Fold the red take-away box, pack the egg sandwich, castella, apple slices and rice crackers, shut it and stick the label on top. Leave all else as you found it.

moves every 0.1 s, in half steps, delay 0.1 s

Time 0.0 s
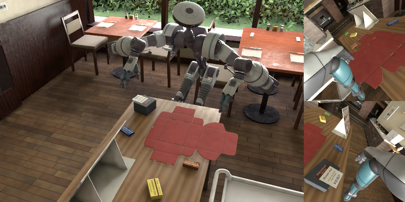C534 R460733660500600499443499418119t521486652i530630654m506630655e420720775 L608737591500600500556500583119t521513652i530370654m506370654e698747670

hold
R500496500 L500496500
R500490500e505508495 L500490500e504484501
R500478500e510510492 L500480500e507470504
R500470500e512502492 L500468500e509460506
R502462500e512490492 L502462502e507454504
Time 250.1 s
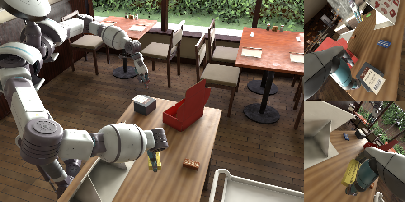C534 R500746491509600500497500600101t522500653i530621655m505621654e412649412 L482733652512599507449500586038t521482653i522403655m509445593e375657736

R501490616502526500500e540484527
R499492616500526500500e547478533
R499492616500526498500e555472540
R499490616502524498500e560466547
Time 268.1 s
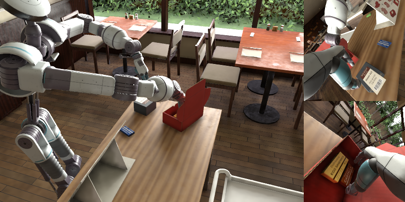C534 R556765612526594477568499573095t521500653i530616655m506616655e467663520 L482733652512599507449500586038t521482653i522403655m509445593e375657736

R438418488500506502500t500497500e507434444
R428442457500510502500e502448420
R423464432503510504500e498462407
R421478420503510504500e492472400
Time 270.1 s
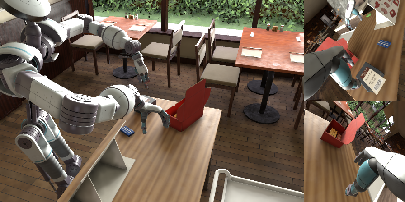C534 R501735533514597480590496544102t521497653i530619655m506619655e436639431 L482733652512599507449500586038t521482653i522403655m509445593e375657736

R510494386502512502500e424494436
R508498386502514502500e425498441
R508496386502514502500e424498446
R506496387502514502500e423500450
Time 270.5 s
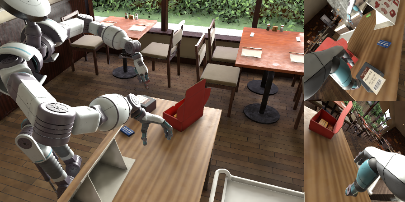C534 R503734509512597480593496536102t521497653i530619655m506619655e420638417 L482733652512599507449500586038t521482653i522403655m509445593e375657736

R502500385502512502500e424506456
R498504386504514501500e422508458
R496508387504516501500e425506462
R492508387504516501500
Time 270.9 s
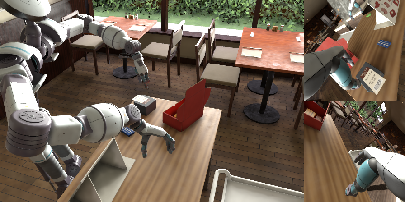C534 R503734486509598482596496527102t521497653i530619655m506619655e403638407 L482733652512599507449500586038t521482653i522403655m509445593e375657736

R488512388502516502500
R482516389504516501500
R478518390504516501500
R474520391504518501500
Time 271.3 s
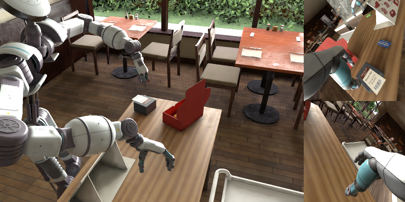C534 R500737463506599484599497515102t521497653i530619655m506619655e388641401 L482733652512599507449500586038t521482653i522403655m509445593e374657736

R473522393505518503500
R470526392505518503500
R471526394504518501500
R469526394502518502500
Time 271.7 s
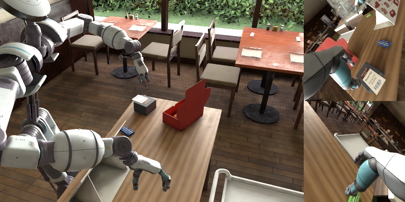C534 R495741441502599487600498503102t521497653i530619655m506619655e373644397 L482733652512599507449500586038t521482653i522403655m509445593e374657736

R469528396502518502500
R470538400504518501500
R474554409504516501500
R484578440502510502500
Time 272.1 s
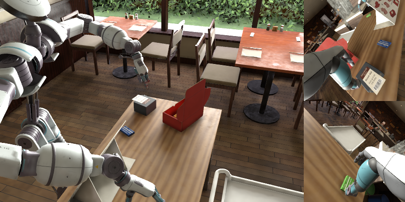C534 R488748419500600490599499490102t521497653i530619655m506619655e363646395 L482733652512599507449500586038t521482653i522403655m509445593e375657736

R492592471500504500500
R499568494
hold
hold
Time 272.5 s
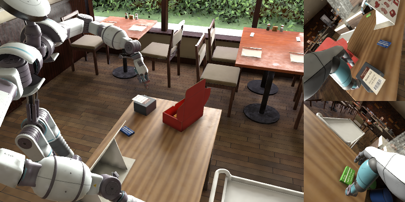C534 R485764411499600492599500485102t521497653i530619655m506619655e366647396 L482733652512599507449500586038t521482653i522403655m509445593e375657736

hold
hold
R500502500
hold
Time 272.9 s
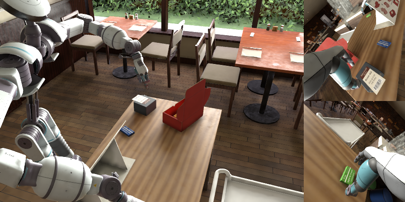C534 R485763411499600491599499485102t521497653i530619655m506619655e366647396 L482733652512599507449500586038t521482653i522403655m509445593e375657736

R502502500
hold
hold
hold
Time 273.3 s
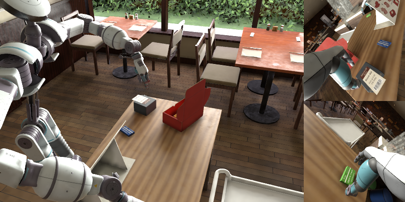C534 R486764411499600491599500486102t521497653i530619655m506619655e367647396 L482733652512599507449500586038t521482653i522403655m509445593e375657736

hold
R509532492500498500500t500501500i500499500m500499500
R518562486500496500500
R514576489
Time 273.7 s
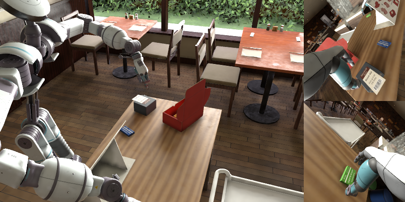C534 R487768410499600491599500486101t521497653i530618655m506618655e368648396 L482733652512599507449500586038t521482653i522403655m509445593e375657736

R507564496500498500500
R500538500
R498512500
hold
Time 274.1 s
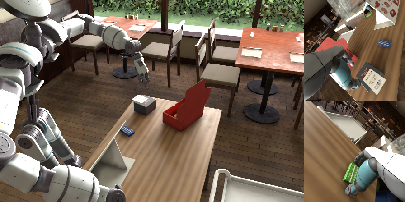C534 R488778409499600491599500488100t521498653i530618654m506618655e376651398 L482733652512599507449500586038t521482653i522403655m509445593e375657736

Rt500503500i500498500m500499500
Rt500506500i500494500m500495500
Rt500509500i500491500m500492500
Rt500510500i500489500m500490500
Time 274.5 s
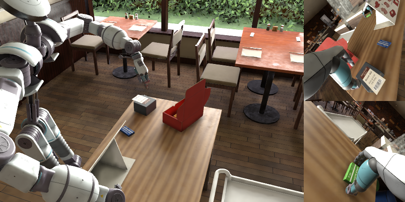C534 R488778409500600491599499488093t522502653i529616654m506615655e376651398 L482733652512599507449500586038t521482653i522403655m509445593e375657736

Rt500511500i500488500m500489500
Rt500510500i500487500m500489500
Rt500504500i500496500m500499499
Rt500507500i500497500m500500499
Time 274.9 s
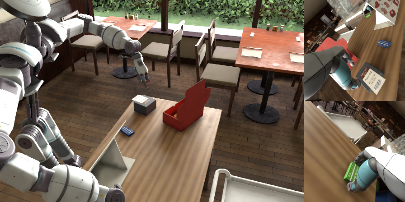C534 R488778409500600491599499488073t522512653i529604654m506604654e376651398 L482733652512599507449500586038t521482653i522403655m509445593e375657736

Rt500512499i500495500m500498499
Rt500511500
Rt501512499i500492500m500494500
Ri500491500
hold
R500496500
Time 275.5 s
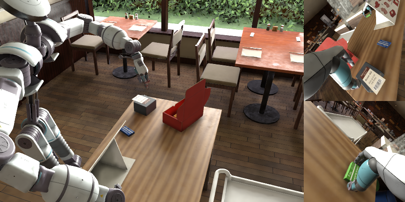C534 R488778409500600491599499488070t522513653i529604654m506604654e376651398 L482733652512599507449500586038t521482653i522403655m509445593e375657736

R500458500
R502414500
R502384500
R499384506
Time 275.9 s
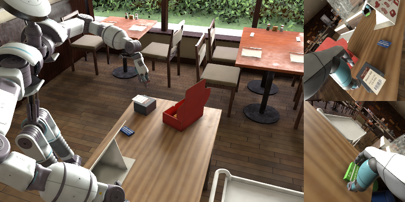C534 R488770409500600491599499488070t522513653i529604654m506604655e371649396 L482733652512599507449500586038t521482653i522403655m509445593e375657736

R505394527500496500500
R514408552500490502500
R522434577500486502500
R527456597500484502500
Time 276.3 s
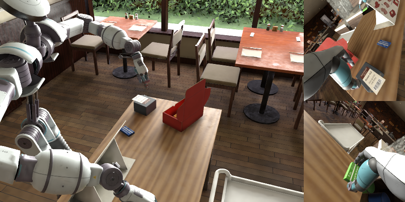C534 R489748414500600491600499491070t522513653i529603654m506603655e362646395 L481733652512599507449500586038t521482653i522403655m509445593e374657736

R528474609500482500500e548494507
R528478611500482500500
R528478609500482500500
R526480609502484502500
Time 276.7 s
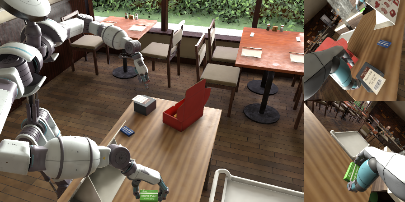C534 R495741435501600491600499503070t522513653i529603654m506603655e370645396 L482733652512599507449500586038t521482653i522403655m509445593e375657736

R524482609502484500500
R524480609500482500500e565490518
R520486612500482500500e569488521
R518484613500484500500e570490523
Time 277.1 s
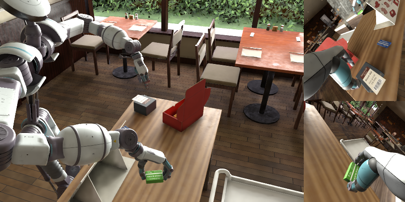C534 R500737458502600491599500515070t522513653i529603654m506603655e383644399 L482733652512599507449500586038t521482653i522403655m509445593e375657736

R512492614502484502500e568496525
R510490612502484500500e567496528
R506494613502486500500e569496531
R500498614500486500500e572498535
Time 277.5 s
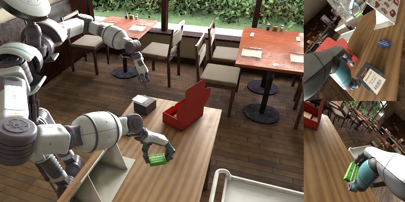C534 R503734481503600492597500526070t522513653i529603654m506603655e397642404 L482733652512599507449500586038t521482653i522403655m509445593e375657736

R498500615500486500500e571502537
R496500613500488500500e569502541
R492504614502488500500e570504545
R492504614502488500500e571506549
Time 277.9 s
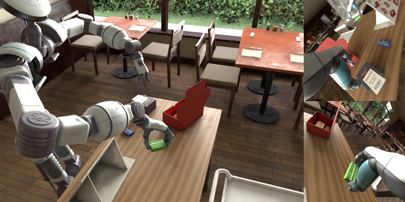C534 R503734505503600492594500535070t522513653i529603654m506603655e412642412 L482733652512599507449500586038t521482653i522403655m509445593e375657736

R490506612500488500500e572508553
R492504614500486500500e573508559
R492504614500486500500e572508563
R494504613502488500500e571510568
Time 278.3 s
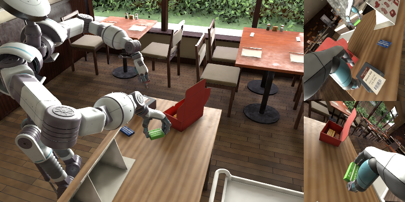C534 R502735528504600492590500543070t522513653i529603654m506603655e427643423 L482733652512599507449500586038t521482653i522403655m509445593e375657736

R498504613502488498500e567510570
R502510612500488500500e569512578
R514510611500488500500e568512584
R524512611502488500500e565512589
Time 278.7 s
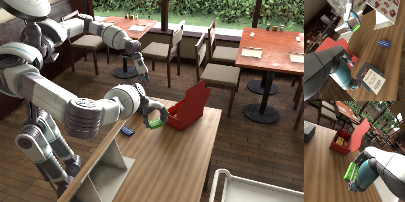C534 R501737552505600493586500551070t522513653i529603654m506603655e442645438 L482733652512599507449500586038t521482653i522403655m509445593e375657736

R534514608502488500500t500513500e559512590
R543516604502488498500e553512593
R554518595500488498500
R559522592500488500500
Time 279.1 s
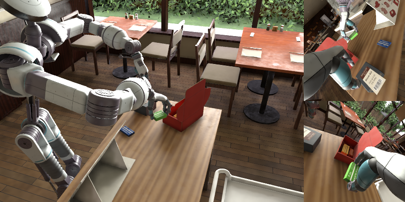C534 R508739574505600493582500558070t522513653i529603654m506603655e454647457 L482733652512599507449500586038t521482653i522403655m509445593e375657736

R567522589502490500500
R571522588502490498500e533516595
R572522586502490498500e530512598
R570522586502490498500e526516599
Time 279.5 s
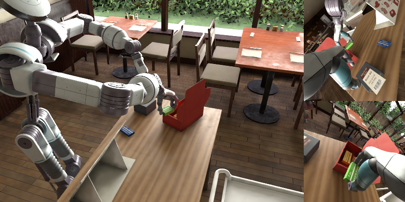C534 R521744593505600493577501564070t521513654i529603654m506604655e463650477 L482733652512599507449500586038t521482653i522403655m509445593e375657736

R570524584502490498500e520524600
R570522586502490498500e515526605
R572518586502490498500e510528610
R567520580502490498500e505532605
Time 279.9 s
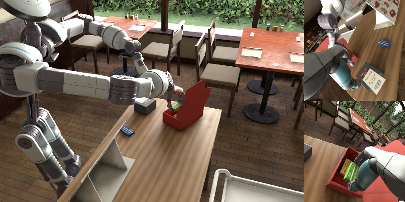C534 R535749611505600494572501570070t521513654i529603654m506604655e467654499 L482733652512599507449500586038t521482653i522403655m509445593e375657736

R543516551
hold
hold
R501498494502500498500
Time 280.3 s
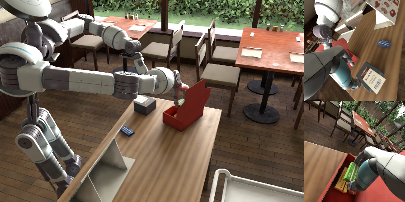C534 R544752623506600494568501573070t521513654i529603654m506604655e468659514 L482733652512599507449500586038t521482653i522403655m509445593e375657736

hold
R502508500
R504534499
R505560497
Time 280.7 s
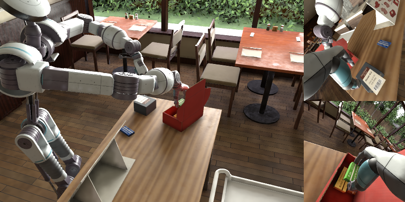C534 R545752622507600495568499573070t521513654i529603654m506604655e468659514 L482733652512599507449500586038t521482653i522403655m509445593e375657736

R503568495e493540518
R503556495
R502546500
R498546500t500510499i500494500m500497500
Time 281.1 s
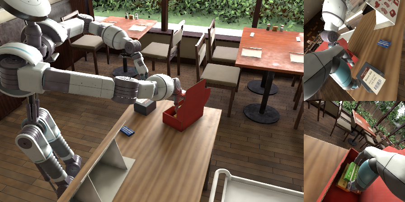C534 R546764621506600495568500573070t521513654i529603654m506604655e466666517 L482733652512599507449500586038t521482653i522403655m509445593e375657736

R500528500t500503500i500498500m500499500
R502508500t500499500i500501500m500501500
hold
Ri500501500m500501500
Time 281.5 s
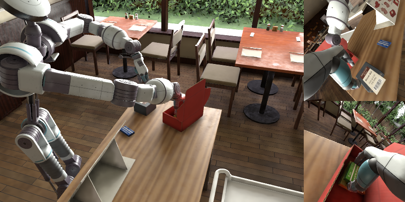C534 R546770621507600494568499573072t521512653i529604654m506604655e465671518 L482733652512599507449500586038t521482653i522403655m509445593e375657736

Rt500499500i500501500m500501500
Rt500497500i500503500m500503500
Rt500493500i500506500m500506500
hold
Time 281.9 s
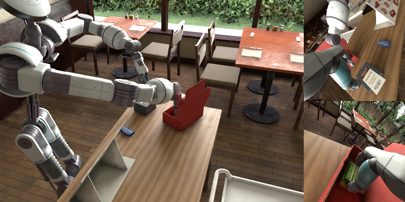C534 R545770621507600495568499573076t521510654i529606654m506606655e465671518 L482733652512599507449500586038t521482653i522403655m509445593e375657736

Rt500497500
hold
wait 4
R500498500
hold
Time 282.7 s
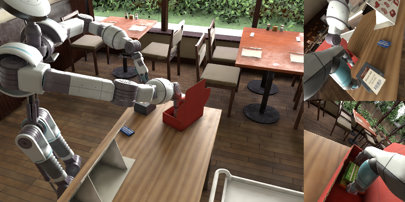C534 R545770621507600495568499573086t521505654i529611654m506611655e465671518 L482733652512599507449500586038t521482653i522403655m509445593e375657736

hold
hold
R500464500
R498428498t500498500i500502500m500502500e512450479
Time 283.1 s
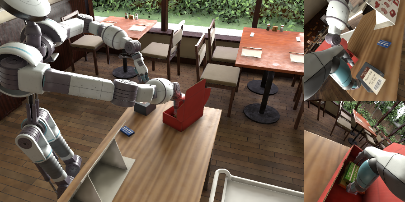C534 R545770621507600494568500573086t521505654i529611654m506611655e465670518 L482733652512599507449500586038t521482653i522403655m509445593e375657736

R490402492t500494500i500505500m500506500e513428465
R476408480498500500500t500491500i500508500m500509500
R458432451498502500500t500490500i500510500m500510500
R442456426498504500500
